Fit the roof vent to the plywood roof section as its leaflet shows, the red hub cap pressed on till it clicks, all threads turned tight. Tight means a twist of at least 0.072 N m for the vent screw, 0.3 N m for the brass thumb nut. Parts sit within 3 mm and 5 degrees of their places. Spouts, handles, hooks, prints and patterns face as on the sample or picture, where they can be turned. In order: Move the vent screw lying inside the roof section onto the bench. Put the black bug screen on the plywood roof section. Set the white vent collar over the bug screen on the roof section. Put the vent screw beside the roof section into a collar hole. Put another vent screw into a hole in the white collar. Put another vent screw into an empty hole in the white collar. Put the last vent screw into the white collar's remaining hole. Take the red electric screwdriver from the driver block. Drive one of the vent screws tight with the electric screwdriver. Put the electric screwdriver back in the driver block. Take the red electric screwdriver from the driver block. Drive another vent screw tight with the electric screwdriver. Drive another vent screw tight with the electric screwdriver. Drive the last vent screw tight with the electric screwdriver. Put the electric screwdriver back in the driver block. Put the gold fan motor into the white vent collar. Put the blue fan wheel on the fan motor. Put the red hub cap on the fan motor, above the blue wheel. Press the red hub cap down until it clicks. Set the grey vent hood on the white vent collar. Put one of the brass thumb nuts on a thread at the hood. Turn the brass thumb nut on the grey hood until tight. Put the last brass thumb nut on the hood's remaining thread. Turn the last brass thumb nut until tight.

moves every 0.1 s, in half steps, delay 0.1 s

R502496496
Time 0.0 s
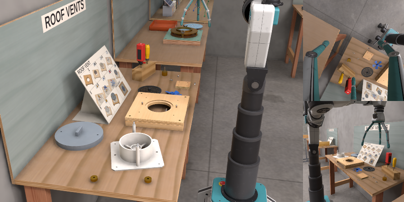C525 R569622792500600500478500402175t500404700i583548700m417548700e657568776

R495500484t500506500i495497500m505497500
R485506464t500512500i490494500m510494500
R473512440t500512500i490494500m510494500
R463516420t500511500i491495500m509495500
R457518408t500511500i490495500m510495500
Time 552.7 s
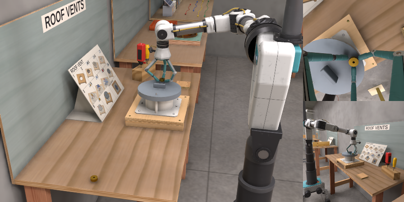C525 R514675675500600499595500530033t500477667i520511667m480512667e600585643

R502496499503410500500
R502496496500376500500
R502496496500362500500
R502496496500356500500
R500496497500354500500
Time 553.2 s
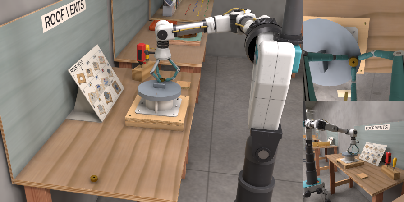C525 R514675675500600500555500583033t500477667i520511667m480512667e600585643

R500496497500352500500
R500498497500360500500
R502498496500398500500
hold
hold
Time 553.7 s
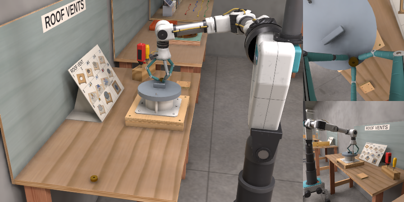C525 R514675675500600500469500595033t500477667i520511667m480512667e600585643

hold
R502496499500498500500
hold
hold
hold
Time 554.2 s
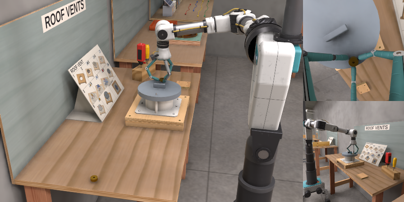C525 R514675675500600500463500593033t500477667i520511667m480512667e600585643

R502496496t500505500i496498500m504497500
hold
Rt500505500i496498500m504497500
Rt500500501i499500500m504497500
Rt500505497i493496496m506496497
Rt500517489i480489487m519489488
Rt500526481i470483478m528484478
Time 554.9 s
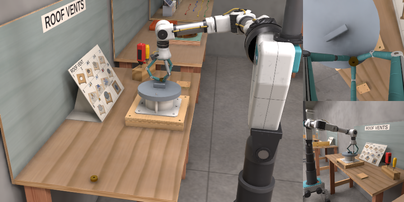C525 R514675675500600500463500593022t500483666i515509667m485509667e600585643

hold
R500494497500506500500t500526482i469482477m530482477
R500494497500518500500t500526482i468482476m530481477
R500494497500528500500
R500494497500536500500
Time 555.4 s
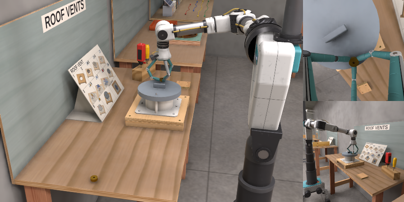C525 R514675675500600500468500595020t500484665i515508666m487510665e600585643

R500492497500538500500
R500492497500540500500
R499492498500540500500i465486475m526478477
R499492498500540500500
R499492498500536500500
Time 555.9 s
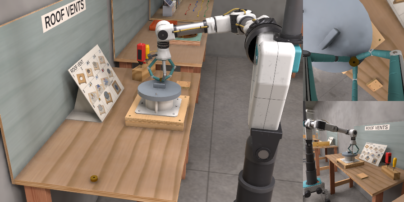C525 R514675675500600500493500600020t500484665i517505665m490511665e600585643

R499492498502528499500i464488475m525477477
R499492498502522499500
R499492498500518500500m525476477
R499492498500516500500
R499492498500514500500i463488475m524475477
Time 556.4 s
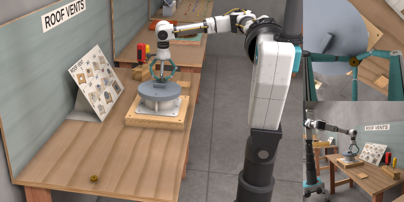C525 R514675675500600500510500600020t500484665i517505665m489511665e600585643

R499492498500514500500
R499492498500514500500e493498500
R499492498500516500500i463489475m525475477e493494500
R499492498500516500500e488498501
R499492498500516500500
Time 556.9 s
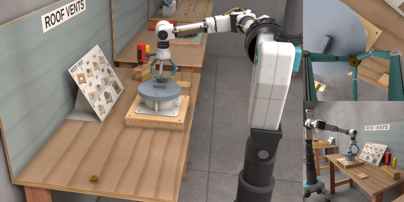C525 R514675675500600500519500598020t500484665i517506666m489511665e600584643

R499494498500516500500
R499494498500516500500t500526483i463489475m524474477
R499492498500516500500
R499492498500516500500
R499494498500516500500
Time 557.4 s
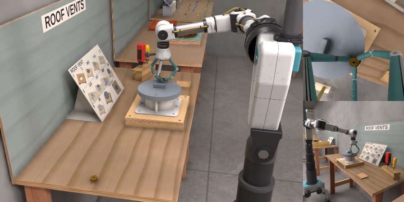C525 R514675675500600500527500596020t500484665i516506666m488510665e600584643

R499494498500516500500i463490475m524474477
R502496496500498500500
hold
hold
hold
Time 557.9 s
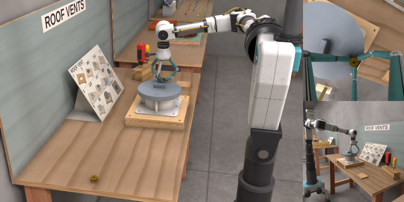C525 R514675675499600500528500596020t500484665i516507666m488510665e600584643

Rt500525483i463490475m525473476
Rt500521487i470488481m523480482
R502496496500498500500t500508496i486496495m509491495
R502496496500492500500t500499500i499500501m501500501
R502496496500488500500i500501500m500500501
R502498496500486500500t500499499i500501499m499500499
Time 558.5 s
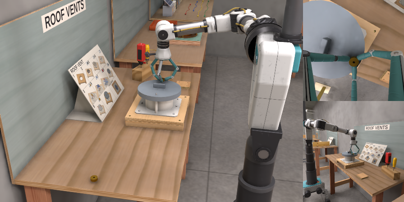C525 R514675675499600500525500597023t500482665i518508667m487511667e600584643

Rt500499499i500501499m499500499
R500498497500494500500t500495500i503502500m495501500
Rt500493502i503503501m493502501
Rt500496502i503503501m494501501
Ri501502501m497500501
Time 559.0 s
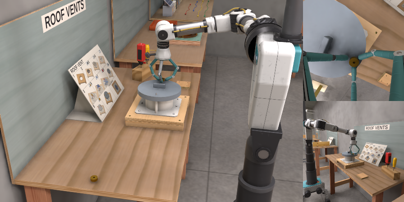C525 R514675675499600500520500598036t500475667i521511667m480513667e600585643

hold
R503486498t500500501
R502466496
R498444491500494500500t500497501i502501500m498501500
R493428478500484500500t500497500
R482432451502464499500i502501500m498501500
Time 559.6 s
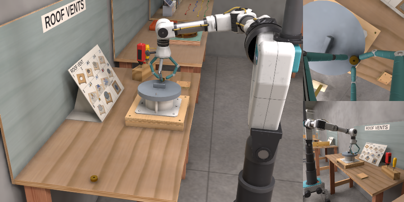C525 R514670675499600500518500598039t500474668i523513668m478513668e601583643

R465456416502438499500
R451482387502416499500
R444498370500402500500
R442504364499396498500
R442506361499394498500
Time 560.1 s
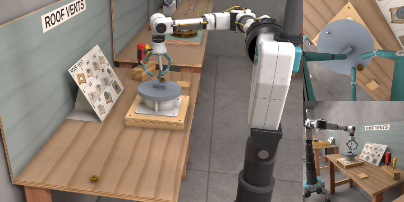C525 R506664656500600501470499595042t500473668i524513668m476514668e596585643

R442506361500394500500e439520495
R441508360500394500500
R441508360500394500500
R441510360499394498500
R441514360499394498500
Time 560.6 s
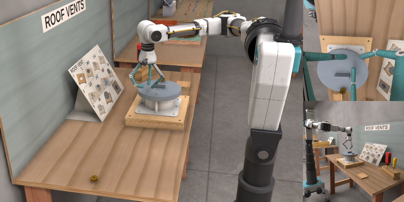C525 R493666629500600501413500549042t500473668i524513668m476514668e583590642

R440514362498394501500
R442516364498394501500
R442518364498394501500
R443522363500394500500
R442526364500394500500e403526453
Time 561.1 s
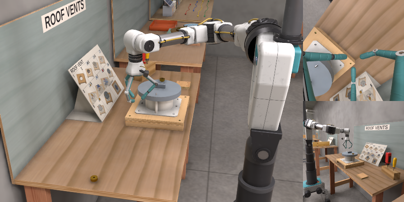C525 R481670601500600500403500477042t500473668i524513668m476514668e564597635

R443528363500394500500
R442530364500394500500
R443532363500394500500
R442534361500394500500
R442538361498394501500
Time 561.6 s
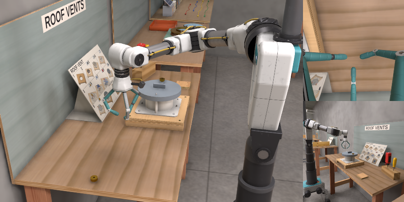C525 R470676577501600500438501422042t500473668i524513668m476514668e547602626

R441540360498394501500e410516415
R442540361498394501500
R440540362500394503500
R440540362500394503500
R440542362500394503500
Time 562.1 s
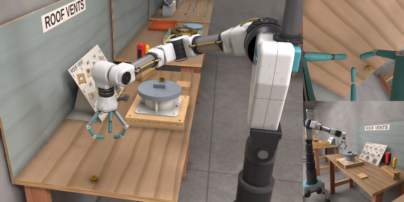C525 R456685547501600500515500401042t500473668i524513668m476514668e525606603

R444542367501398502500
R451542380501408502500
R461542404500426500500
R478544439498454501500
R490538470
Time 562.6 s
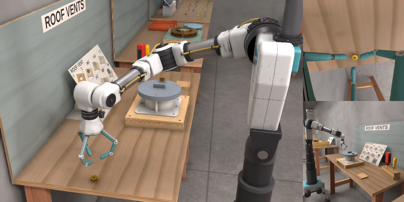C525 R446694523501600501571500429042t500473668i524513668m476514668e513608581

R498526491500492503500
hold
hold
hold
hold
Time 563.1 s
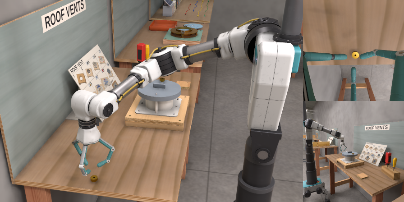C525 R445698521500600500575500434042t500473668i524513668m476514668e513610580

R508516494500498500500
R512534493
R514554492e506522491
R510562493
R506558495
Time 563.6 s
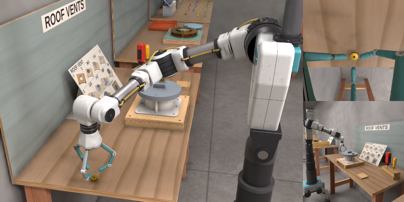C525 R446704520500600500576500435042t500473668i524513668m476514668e514612580

R503544498
R502526499
hold
hold
hold
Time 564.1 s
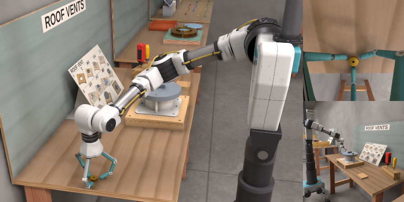C525 R447712520500600500576500435042t500473668i524513668m476514668e515616577

hold
Rt500506500i495497500m505497500
Rt500511500i491495500m509495500
Rt500508496i491495496m509495496
Rt500501500i499500500m501500500
Rt500503499i496498499m504498499
Rt500514494i485492493m515492493
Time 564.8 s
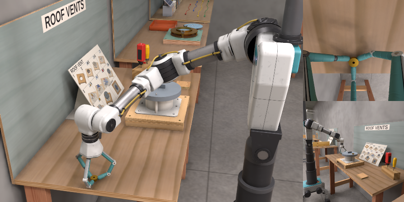C525 R447712520500600500576500435025t500481666i517509666m484509666e515616577

Rt500524484i473485481m526484481
Rt500525482i470483477m529483478
Rt500520487i475484482m525485482
Rt500516492i478485486m523486486
Rt500514494i479486487m521486487
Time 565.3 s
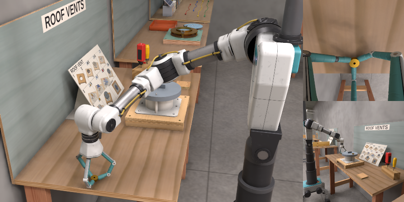C525 R447712520500600500576500435020t500486663i515510666m485510666e515616577

Rt500513494i479487487m520487487
Ri480488488m519488488
Rt500513493i482489489m518489489
R503494500500498500500t500512494i483490490m517490490
R509482508
R515466524500494500500t500511494
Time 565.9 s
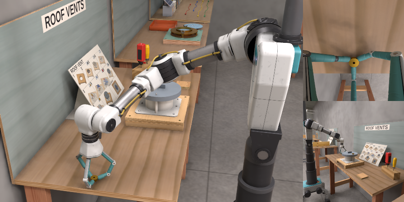C525 R447712520500600500576500435021t500485665i515509666m485509666e515616577

R533454555500488500500i484490490m516491490
R551448589500482500500
R568446616500478500500
R575444631500474500500e570456638
R577442634500474500500
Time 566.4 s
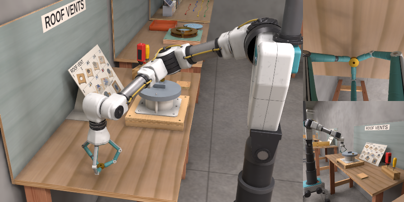C525 R455703535500600500582500443021t500484665i515509666m485509666e523610599

R580442635499474498500
R580442635500472497500t500512494i483490489m517490490
R580440635500472497500
R580442635502472499500
R578440636500474500500
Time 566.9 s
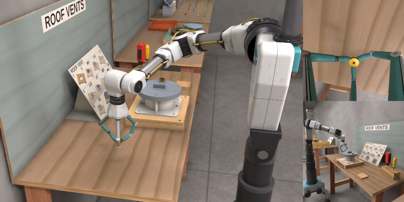C525 R469693561500600500591500458021t500484665i515509666m485509666e538602619

R578442636500474500500
R580442635500472497500i483491490m516490490e622446574
R580442635502472499500e625444564
R578440636502472499500
R580442635502474499500
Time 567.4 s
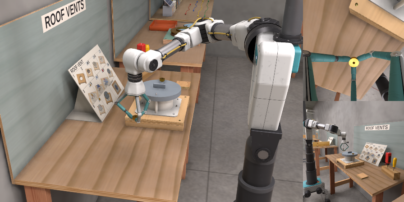C525 R486680592499600500598501478021t500484665i515509666m485509666e568590638

R580442635500474497500
R579442633500474497500t500511495m516491490
R575442631500474500500
R567452617500476500500
R557466597500480500500
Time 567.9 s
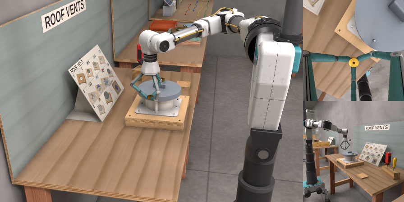C525 R500670617500600499600500494021t500484666i515509666m485509666e588583643

R539494563502486499500
R521516532
R508520511i484491490m516492491
hold
Ri484491491
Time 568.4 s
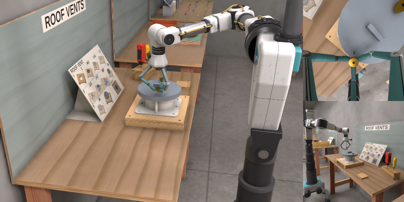C525 R508669630500600500600500504021t500484666i515509666m485509666e598581644

hold
hold
R498500501
R493502508
R491502512503500500500
R490504513
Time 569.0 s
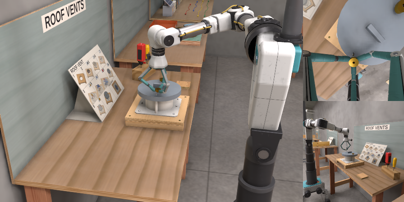C525 R507670631500600500600500504021t500484666i515509666m485509666e597582644

R492506509
R495508504
hold
hold
R503498498t500511495i484492491m515491492
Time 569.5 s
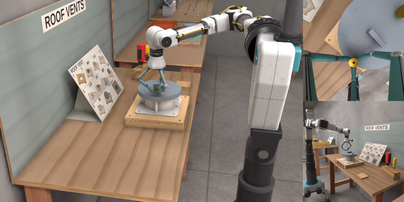C525 R506672633500600501600500504021t500484666i515509666m485509666e596582644

hold
hold
hold
R503498498
R503500498t500510495i485492491m514492492
R503504498
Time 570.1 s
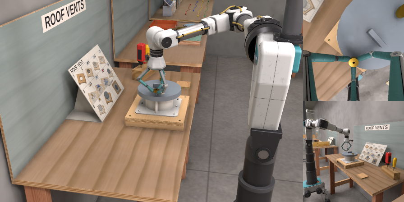C525 R506672633500600501600500504021t500484666i515509666m485509666e596582644

R502506499i486492491m514493492
R502508499m515493492
R502510499
R500510497t500511494i485492491m515492491
R502508496
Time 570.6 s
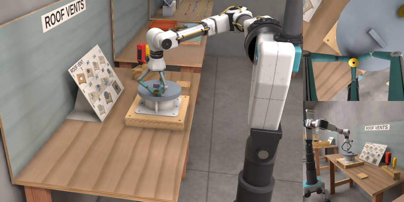C525 R506674633500600501600500504021t500484666i515509666m485509666e595583644

hold
R503502498i484491491
R503496498t500512494i483491490m516491491
hold
hold
hold
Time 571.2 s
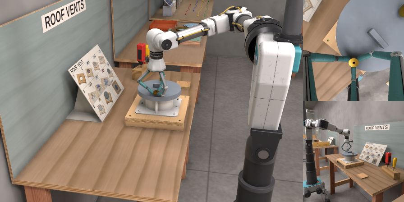C525 R506674633500600501600500504021t500484666i515509666m485509666e595583644

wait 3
R505496496501508502500
R505496496500544503500
R505496496500586503500
R505496496498620501500
R505496496500636500500
